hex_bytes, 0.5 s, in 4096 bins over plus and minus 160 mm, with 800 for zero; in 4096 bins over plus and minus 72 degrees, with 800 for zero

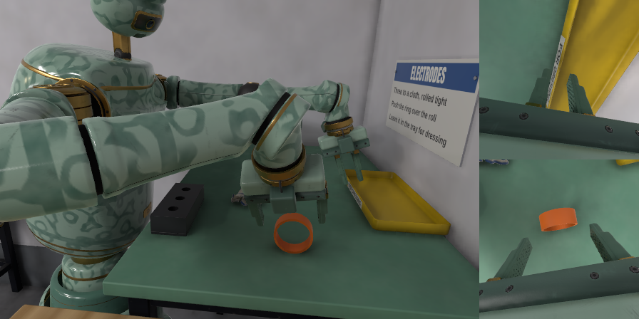R 88 238 460, 24 84 49, 97 -17 -18, 88. L 293 275 749, 33 94 -11, 94 -34 -9, 26. Base. Camera 1184, 1 30 95, 100 -3 0

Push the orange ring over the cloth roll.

81E7F3A057F77FE81633A8197A891F800800800C36800800800
